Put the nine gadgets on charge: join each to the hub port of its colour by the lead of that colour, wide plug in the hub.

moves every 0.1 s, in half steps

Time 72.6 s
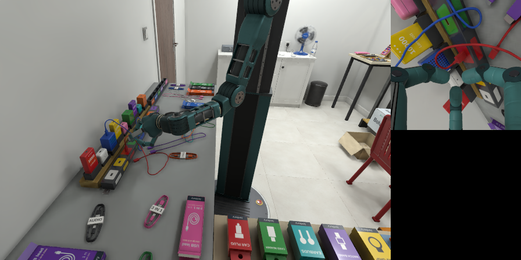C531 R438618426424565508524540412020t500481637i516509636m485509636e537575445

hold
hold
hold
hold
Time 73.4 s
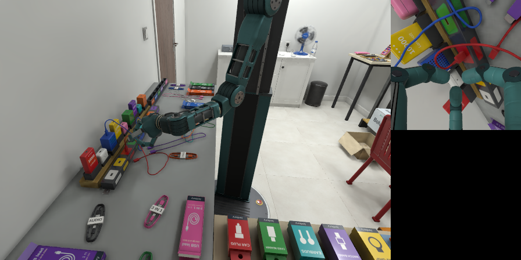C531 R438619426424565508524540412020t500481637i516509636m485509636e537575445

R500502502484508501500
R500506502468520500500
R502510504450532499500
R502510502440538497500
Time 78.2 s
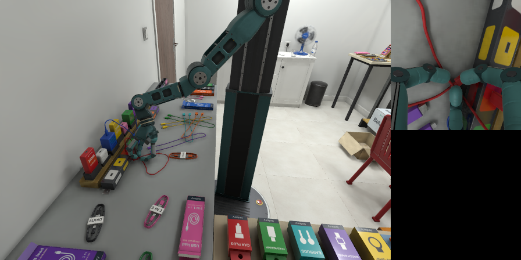C531 R439641423464588469410475535016t500482638i513508636m487508635e503559455

Ri496498500
Ri496498500
Ri496497500
Ri496497500m497502503
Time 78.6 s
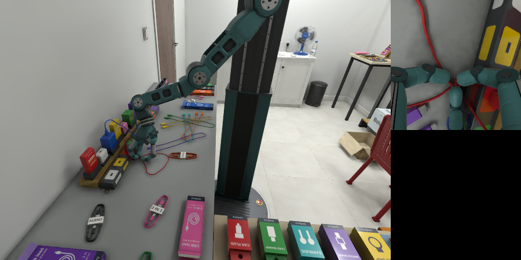C531 R439641423464588469410475535013t500481636i509505637m487508633e503559455

Ri496497500
Ri495497500
hold
Ri496497500
Ri496498500
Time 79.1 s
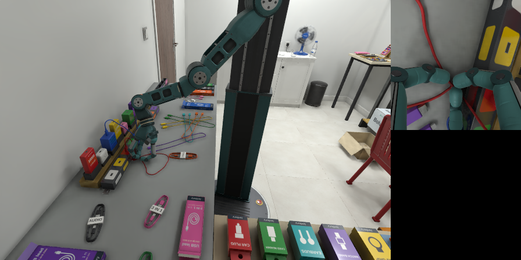C531 R439641423464588469410475535009t500482636i504502636m486508633e503559455

Rt500502499i499499499m499501502
Rt500505498i497498497m502499500
Rt500507497i495497495m505497499
Rt500508496m506497498
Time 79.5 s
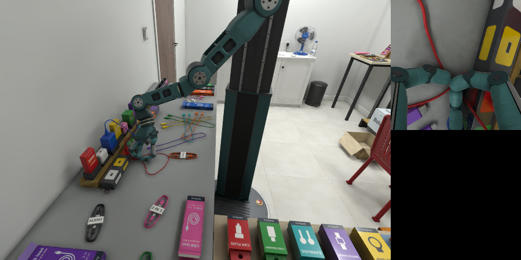C531 R439642423464588469410475535004t500484635i499500632m487507632e503559455

Rt500507497
Rt500505498i496498498m505497499
hold
hold
Rt500505498i495497497m506497499
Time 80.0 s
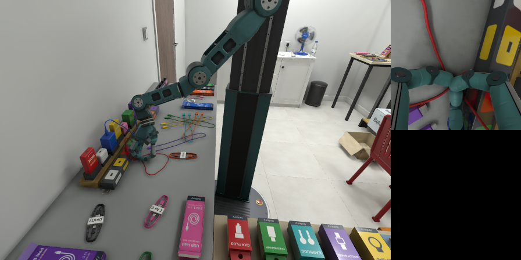C531 R439642423464588469410475535002t500487635i499499633m488507633e503559455

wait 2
R504508498t500505497
R504502498i494497496
R504496498m506496498
R502490498t500505497
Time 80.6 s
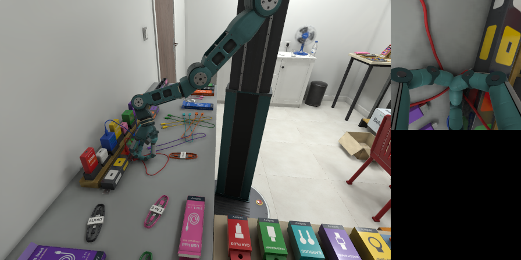C531 R439641423464588469410476535001t500487635i499499634m490506633e504560455

R502482498t500506497
R502474500t500504501i502501502m502499503
R500472500
R500482500t500505500
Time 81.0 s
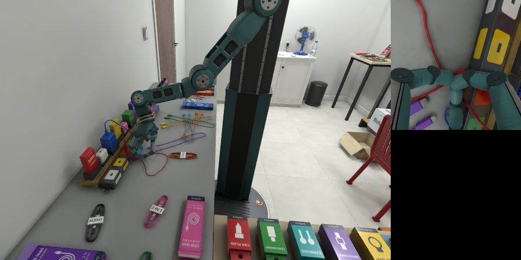C531 R440637423464588469410476535000t500488637i500500636m489506635e507562455

R500492500t500507498m504498500
Rt500507498m505497499
Rt500508498m506497499
Ri498499499m506496499
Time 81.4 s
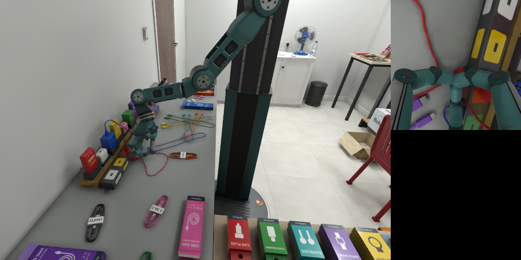C531 R440636423464588469410476535000t500490640i503502638m491505639e507562455

Rt500502497i505503498m502499498
R500494500t500496497i509505498m497502498
R500490500t500491497i512507498m493504497
R500492500498502500500t500492499
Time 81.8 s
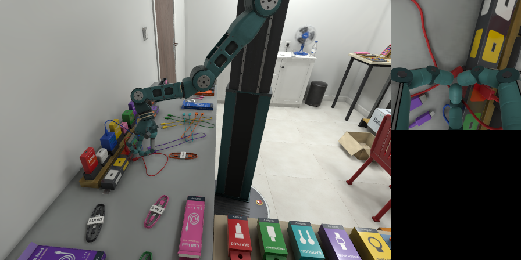C531 R440635423464588469410476535008t500487637i510506636m489506637e508562455

hold
hold
hold
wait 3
R502492492496512492500
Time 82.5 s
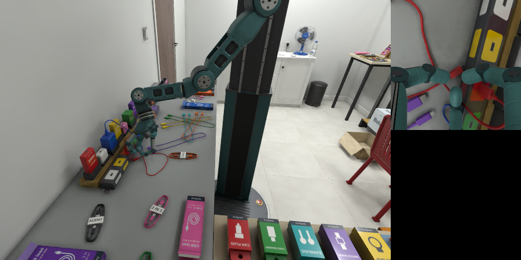C531 R440634423464588468410476536020t500482637i516509636m484509636e508563456

R503482484491526484500t500498499i502501500m498501500
R503474476485542475500t500492499i507504500m493504500
R500472472482552471500t500498500i502501500m498501500
R489472477480560471500t500494500i505503500m495503500
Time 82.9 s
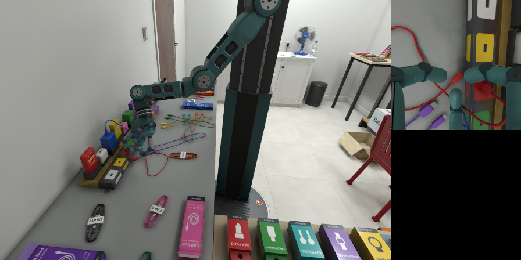C531 R440630418470590469421494560029t500477636i520511636m480511636e508562455

R479478481480564473500t500499500i502501500m498501500
R467486492483566477500t500492500i507504500m493504500
R462492500485564481500t500490504i510506505m490506505
R466496506487552487500t500487510i514508513m486508513
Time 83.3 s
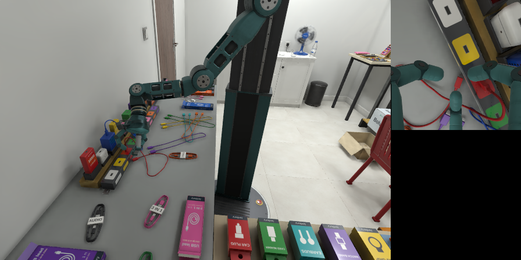C531 R434626416471591471456514589042t500470637i525515637m475515637e507562456

R476498505489538491500t500487513i512507513m488507513
R488500505494522494500
Rm498501503
hold
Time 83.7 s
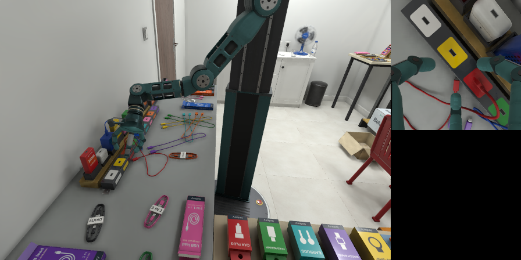C531 R431626417471592472474521594069t500458650i537521650m463521650e507562457

hold
hold
hold
hold
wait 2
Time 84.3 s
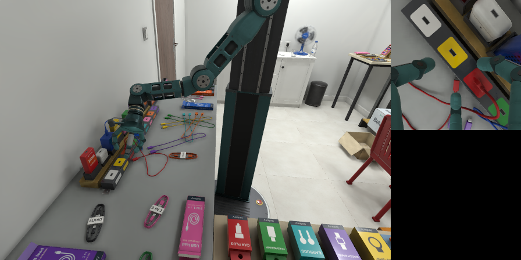C531 R431626417471591472474520594069t500458650i537522650m463521650e507562457

R498516500
R498532500
R498536500
R500530500
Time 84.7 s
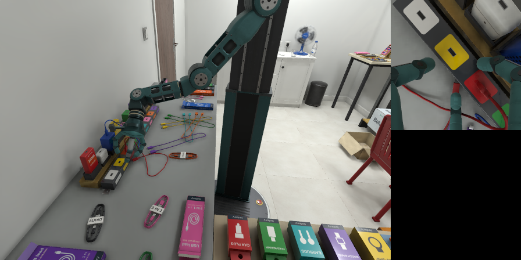C531 R431632417471591472474520594069t500458650i537522650m463521650e505560457

R500520500
R500510500
R502504492
R503504482
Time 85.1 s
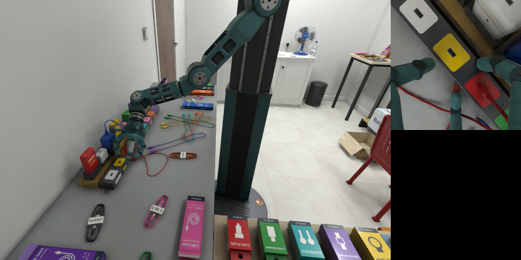C531 R431634417470591472474520594068t500458650i537522650m464521650e503559456

R505504476500500500500
R504504474m499501500
R505504476i498499500
R507502476
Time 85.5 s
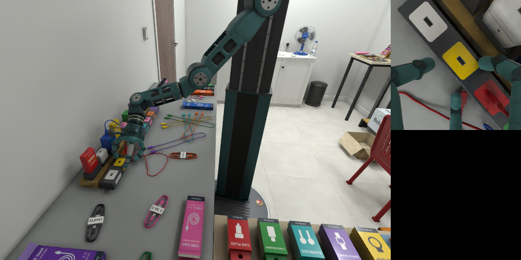C531 R431634412470591472474520594070t500458650i539523650m463521650e504559454

R507502476
R506502474i496497499
R508502473i494497499
R510502471i493496499
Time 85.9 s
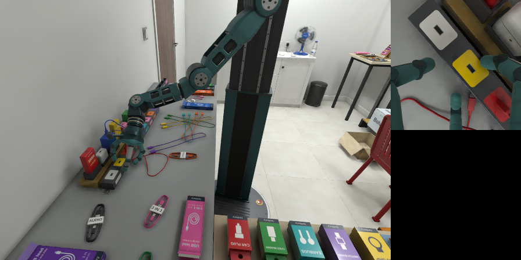C531 R431634407470591472474520594073t500458650i542524651m463521650e504559452

R512502471i491495498
R512502471i489494498
R514502471i488493498
R516500469i485491497
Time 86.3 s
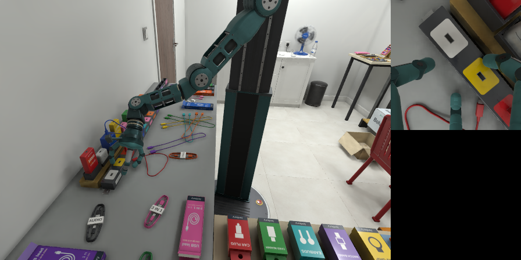C531 R432634403469591473474520595075t500458650i545526651m463521650e504559449

R518502469i483490497
R520502467i481489496
R520502467i478487495
R522502467i475486494
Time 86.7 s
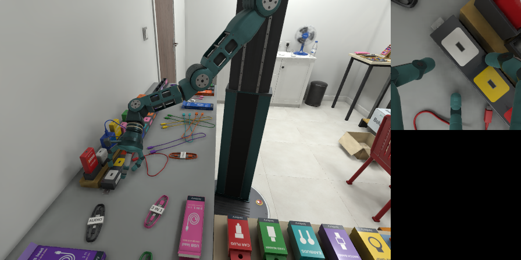C531 R432634398469591473475520595077t500458650i548528651m463521650e505559447

R526502466i473484493
R532502466i470483492
R532506468i473485492
R520506473i486492496
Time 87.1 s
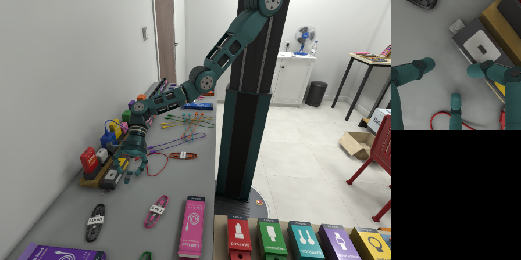C531 R438634391470591472474520594056t500458650i521512644m463521650e507560444

R510502473i505503503
R509500475i515509506
R511500477i517510506
R513498477
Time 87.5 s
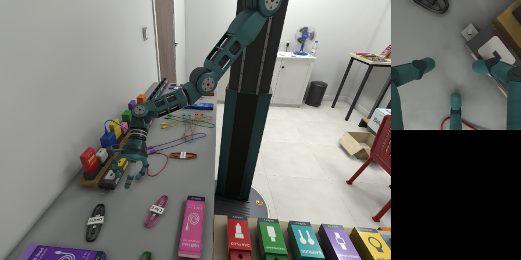C531 R439634386471591472474520594065t500458650i533519649m463521650e509560442

R515498475i506503501
R515498475
R507490484
R500480494
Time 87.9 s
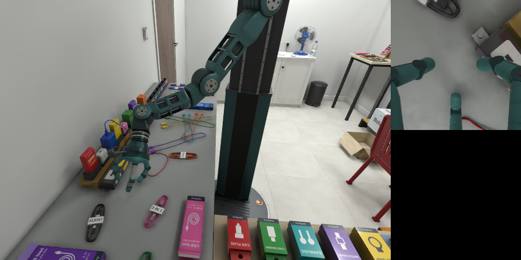C531 R441633382470591472474520594068t500457650i536521650m463521650e510561440

R500462500
R502452502
R502462500
hold
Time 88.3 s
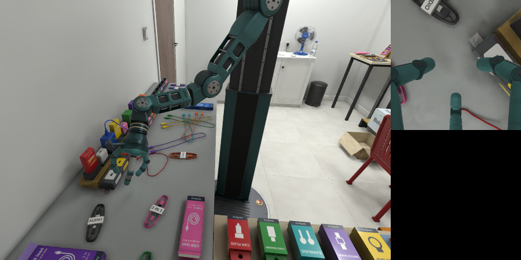C531 R442625382470591472474520594068t500457650i536521650m463521650e513563442

R500500500
hold
hold
hold
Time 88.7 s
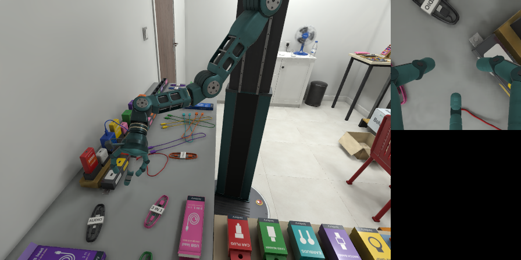C531 R441625382471591472474520594068t500457650i536521650m463521650e513563442

R501498518
R500498538498498498500
R495502560
R490506569
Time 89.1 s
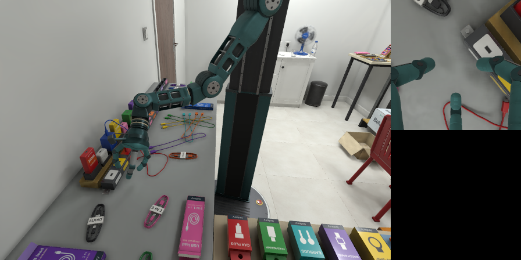C531 R441625391471591471473521594068t500457650i536521650m463521650e514565445

R492512563502502502500
R493512545
R497508522
R500504506
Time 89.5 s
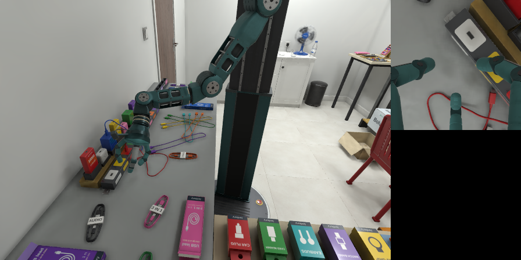C531 R440627399470591472474520594068t500457650i536521650m463521650e514566449

hold
hold
R500518502
R500534502
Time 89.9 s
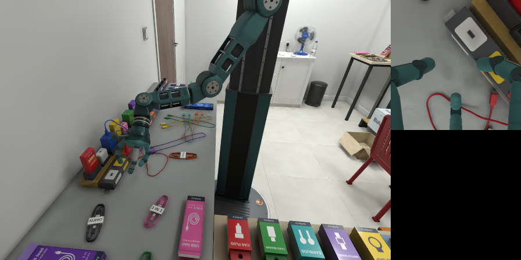C531 R440629399470591472474520594068t500457650i536521650m463521650e514566449

R500538502
R500530500
R500520500
R504518500
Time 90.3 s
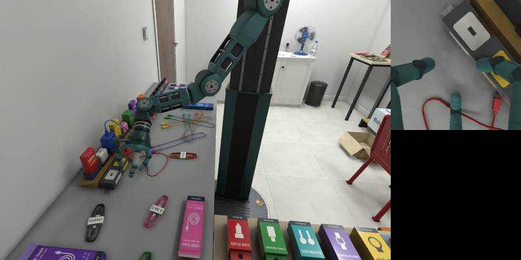C531 R439633399469591472473520594068t500457650i536521648m463521650e513565449

R512518503i502501502
R520518507i501501503
R529516510
R533516512
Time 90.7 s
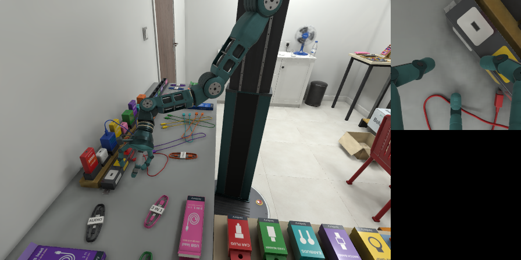C531 R442634400468590472473519594072t500457650i542524651m463521650e516567450

R533516512
R522502507i497498500
R524500507i499499499
R526500506
